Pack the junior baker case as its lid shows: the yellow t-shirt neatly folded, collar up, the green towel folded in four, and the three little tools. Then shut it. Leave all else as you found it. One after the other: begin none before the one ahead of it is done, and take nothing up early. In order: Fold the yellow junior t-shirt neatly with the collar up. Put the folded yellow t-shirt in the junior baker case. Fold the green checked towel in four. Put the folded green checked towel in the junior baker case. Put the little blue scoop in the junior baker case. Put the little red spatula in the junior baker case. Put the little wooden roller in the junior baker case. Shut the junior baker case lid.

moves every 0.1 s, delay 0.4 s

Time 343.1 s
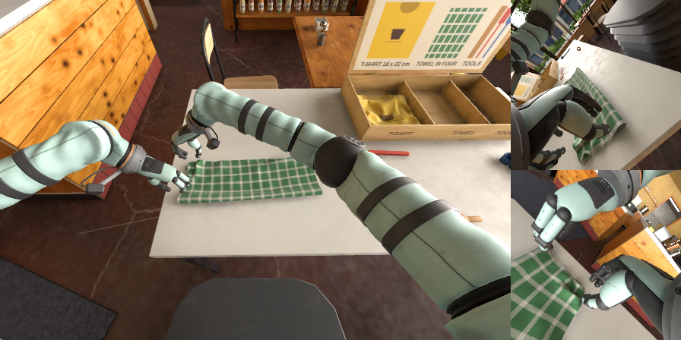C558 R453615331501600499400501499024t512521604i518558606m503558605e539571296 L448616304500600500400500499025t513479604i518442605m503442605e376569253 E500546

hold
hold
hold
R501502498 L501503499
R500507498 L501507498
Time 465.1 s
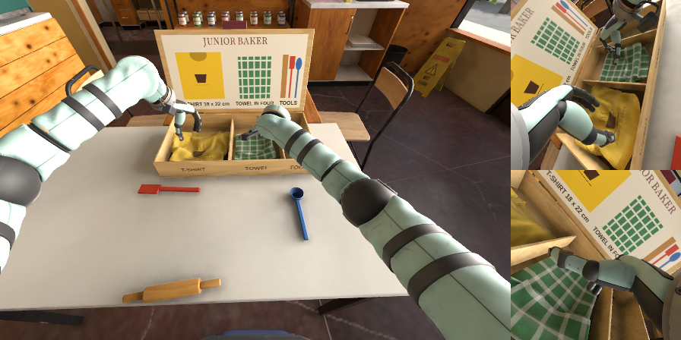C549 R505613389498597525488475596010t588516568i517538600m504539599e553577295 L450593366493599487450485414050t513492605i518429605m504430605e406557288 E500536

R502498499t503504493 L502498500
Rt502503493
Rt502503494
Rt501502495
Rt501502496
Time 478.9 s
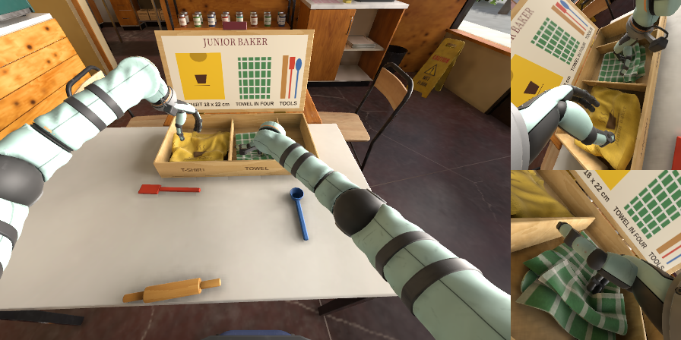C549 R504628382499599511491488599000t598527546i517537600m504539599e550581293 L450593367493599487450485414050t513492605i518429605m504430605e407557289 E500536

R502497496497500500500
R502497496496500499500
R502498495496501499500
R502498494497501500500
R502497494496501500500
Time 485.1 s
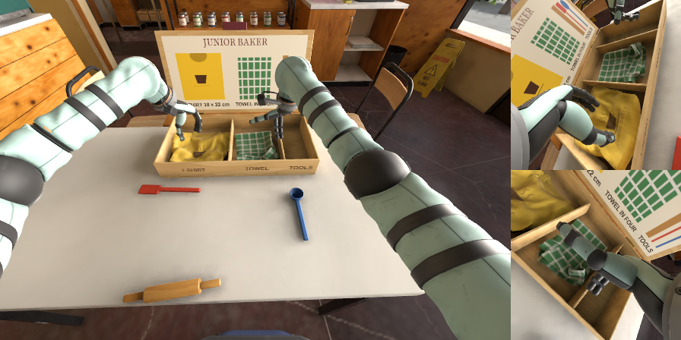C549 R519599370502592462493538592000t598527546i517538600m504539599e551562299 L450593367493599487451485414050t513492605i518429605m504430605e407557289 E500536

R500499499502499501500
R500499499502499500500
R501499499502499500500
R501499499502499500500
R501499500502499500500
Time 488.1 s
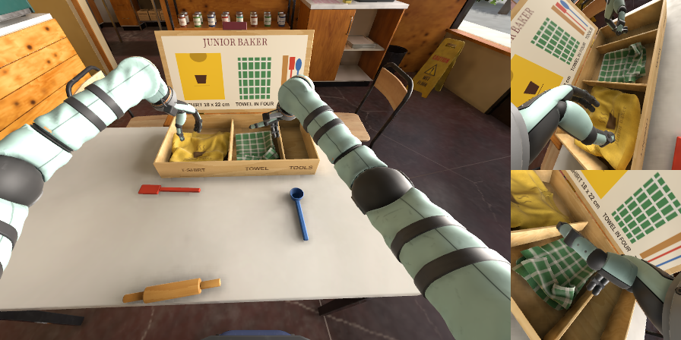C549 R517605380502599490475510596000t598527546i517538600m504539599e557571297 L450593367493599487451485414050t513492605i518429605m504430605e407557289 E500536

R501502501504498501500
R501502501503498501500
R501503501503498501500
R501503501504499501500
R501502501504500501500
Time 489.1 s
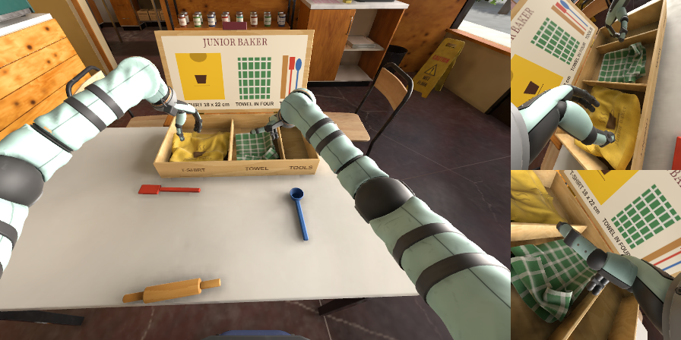C549 R517610384500600503469497595000t598527546i517538600m504539599e560576296 L450593367493599487451485414050t513492605i518429605m504430605e407557289 E500536

R500503500503500501500
R501503500503500501500
R501503500503500502500
R501503500503500501500
R501503500503500501500
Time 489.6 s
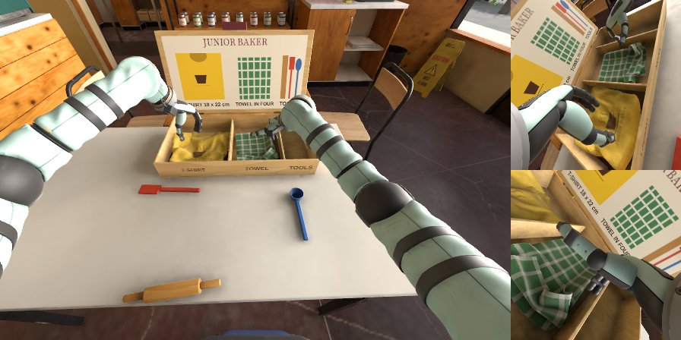C549 R517613385498600509469491595000t598527546i517538600m504539599e560578295 L450593367493599487451485414050t513492605i518429605m504430605e407557289 E500536

R500504499503500501500
R500504499503500501500
R501504499503500501500
R501504499
R501504498
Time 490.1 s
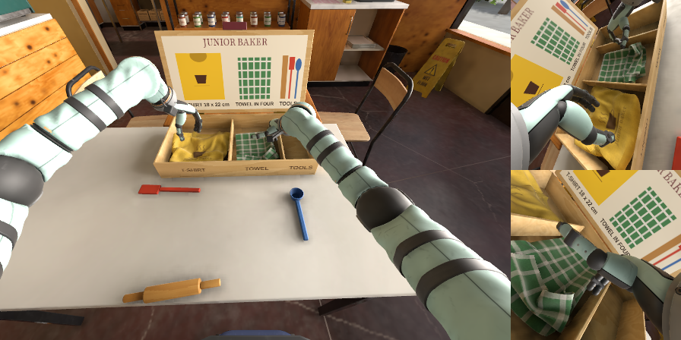C549 R517616387496599514469485594000t598527546i517538600m504539599e561581294 L450593367493599487451485414050t513492605i518429605m504430605e407557289 E500536

R500503498501500501500
R500503498
R500504497
R501504497
R501504498
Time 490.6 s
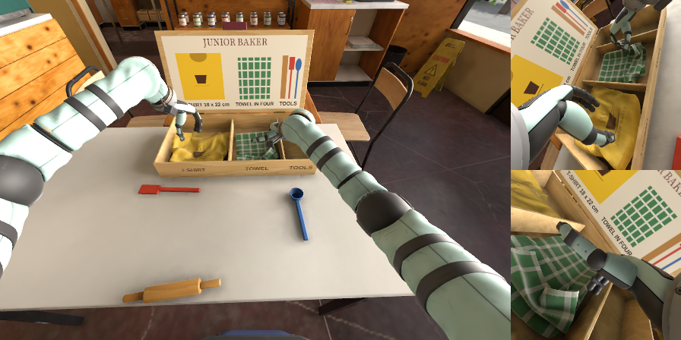C549 R517619387495598517469482593000t598527546i517538600m504539599e562583293 L450593367493599487451485414050t513492605i518429605m504430605e407557289 E500536

R500503497499500499500
R500503496
R500503497
R500502496498500500500
R500500494496500499500
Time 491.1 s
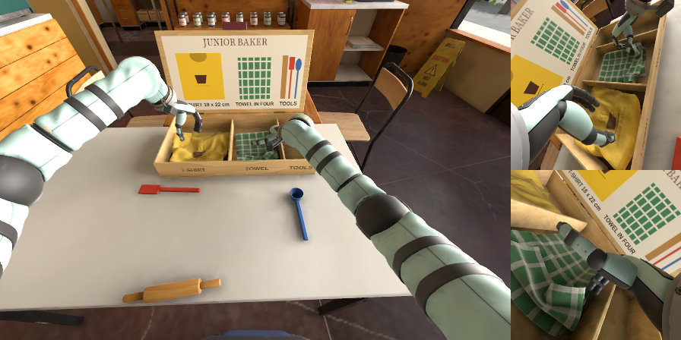C549 R516622387494598518469482593000t598527546i517538600m504539599e562585292 L450593367493599487451485414050t513492605i518429605m504430605e407557289 E500536

R500499494496500499500
R500499493496500499500
R500499493496501499500
R500498493497501499500
R500498493497500499500
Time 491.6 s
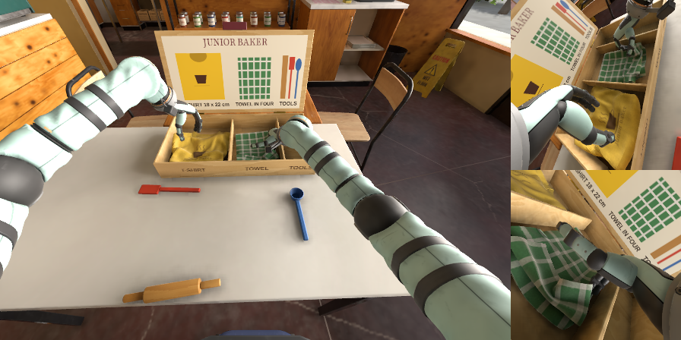C549 R516624385496599513469486594000t598527546i517538600m504539599e561585292 L450593367493599487451485414050t513492605i518429605m504430605e407557289 E500536

R500499493496500499500
R500498493496500499500
R500498493497501499500
R500498493497501499500
R500499493496501499500
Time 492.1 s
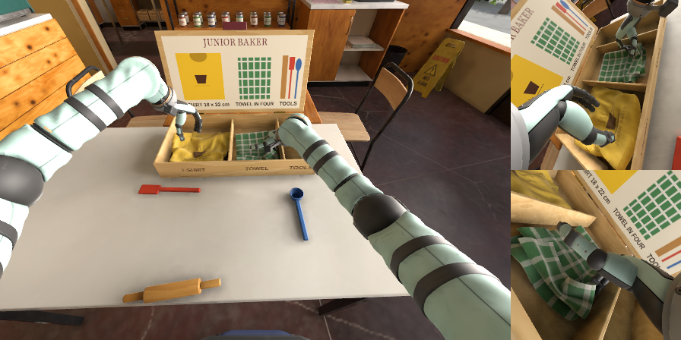C549 R516624382498600506469493595000t598527546i517538600m504539599e561585292 L450593367493599487451485414050t513492605i518429605m504430605e407557289 E500536

R500499494496501499500
R500498495
hold
hold
hold
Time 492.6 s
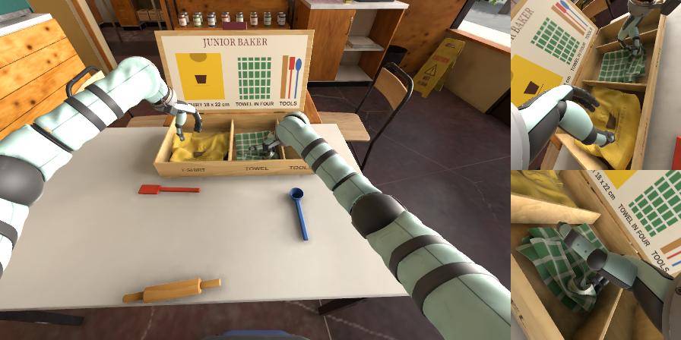C549 R516625379500600499471501596000t598527546i517538600m504539599e560584292 L450593367493599487451485414050t513492605i518429605m504430605e407557289 E500536

R501499497499501499500
R500499495497501499500
R499499493496502499500
R499499493497502499500
R499498494497502499500
R500499494497502500500
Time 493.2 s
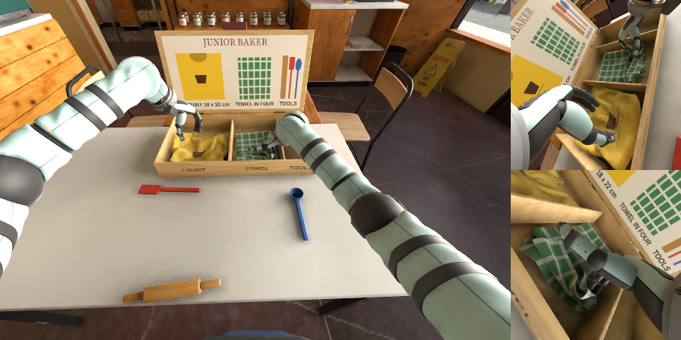C549 R516625378501600498472503596000t598527546i517538600m504539599e559584292 L450593367493599487451485414050t513492605i518429605m504430605e407557289 E500536

R500499494497501500500
R500499494497501499500
R500499494497502499500
R499499494497502499500
R500499495497502499500
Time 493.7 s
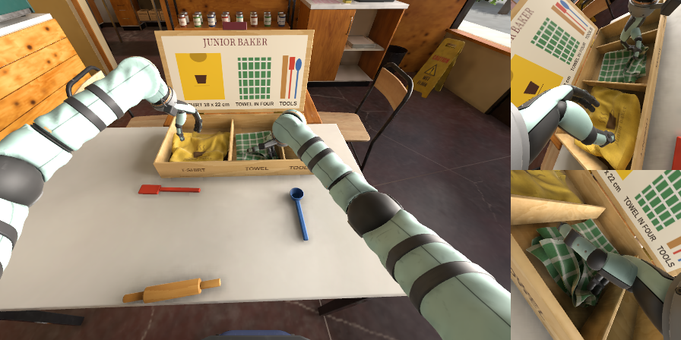C549 R515625375503600491475509596000t598527546i517538600m504539599e558584292 L450593367493599487451485414050t513492605i518429605m504430605e407557289 E500536

R500499495498502500500
R499499494498502500500
R499499494498502500500
R500499495498501500500
R500499495498502500500
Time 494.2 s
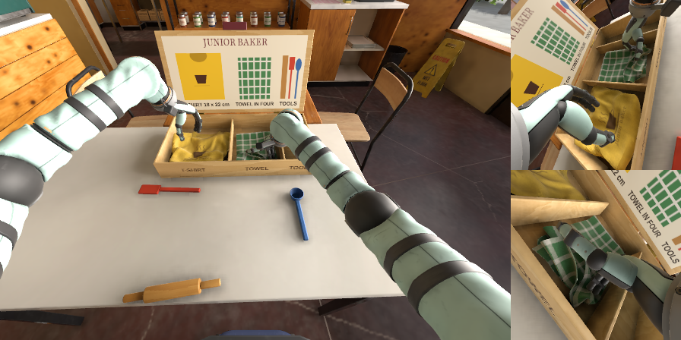C549 R515626373504599485479515597000t598527546i517538600m504539599e556583293 L450593367493599487451485414050t513492605i518429605m504430605e407557289 E500536

R500499495
R500499496499501499500
R500498496498502499500
R499498496
R499498496499501500500
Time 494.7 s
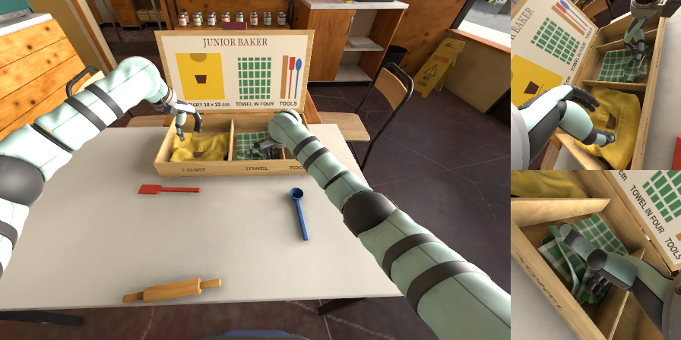C549 R514626371503598481482519597000t598527546i517538600m504539599e555583293 L450593367493599487451485414050t513492605i518429605m504430605e407557289 E500536

R500499495499501500500
R500499495499502500500
R500499496
R499498496499501500500
R499499496498501500500
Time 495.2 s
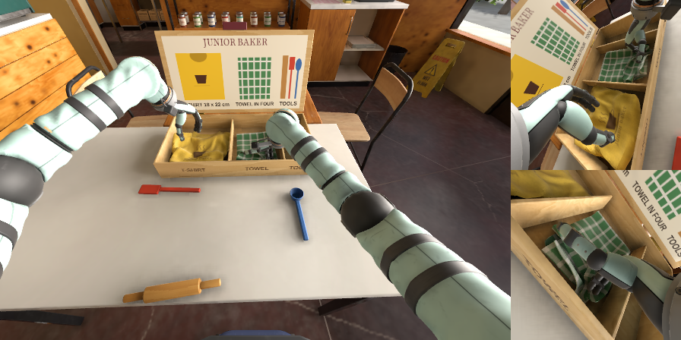C549 R513626369504598479485522596000t598527546i517538600m504539599e554583292 L450593367493599487451485414050t513492605i518429605m504430605e407557289 E500536

R499499496498501500500
R500499496499501500500
hold
hold
R501498498
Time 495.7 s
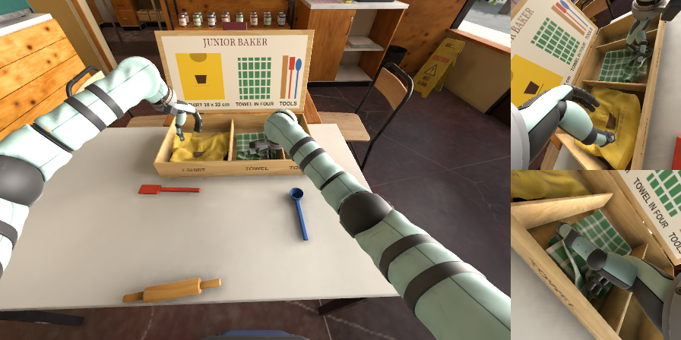C549 R512626368504597476487524596000t598527546i517538600m504538599e553583292 L450593367493599487451485414050t513492605i518429605m504430605e407557289 E500536

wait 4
R500498499500501501500
R499498500
R498499500501501501500
R498498500501502501500
R498498500501502501500
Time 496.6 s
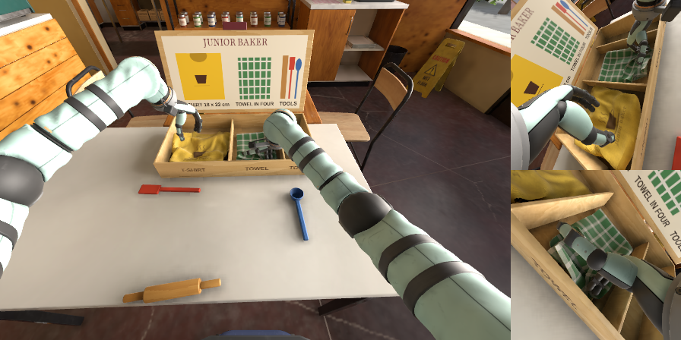C549 R512626367504597475488525596000t598527546i517538600m504538599e553583292 L450593367493599487450485414050t513492605i518429605m504430605e407557289 E500536

R498498500501502501500
R497498500501502501500
R496498500501502502500
R495498500502502502500
R495498499502501502500
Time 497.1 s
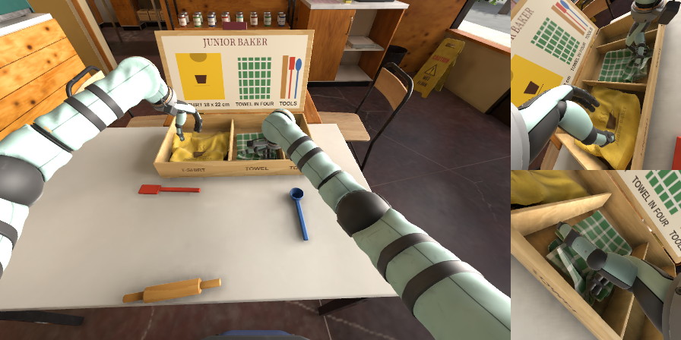C549 R511626368501597476491524597000t598527546i517538600m504538599e552583292 L450593367493599487451485414050t513492605i518429605m504430605e407557289 E500536

R496498499501501502500
R496498499501501502500
R496498499501501502500
R496499498501501502500
R496499498501502502500
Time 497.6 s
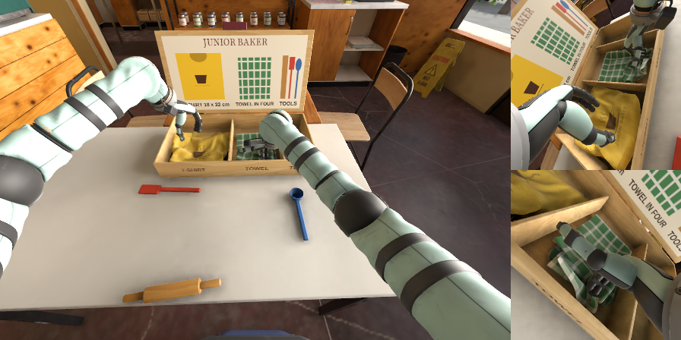C549 R508626369497598478493521597000t598527546i517538600m504538599e551582292 L450593367493599487451485414050t513492605i518429605m504430605e407557289 E500536

R495498498
R495498499502501501500
R496499499502501502500
R496499498501501502500
R496498498
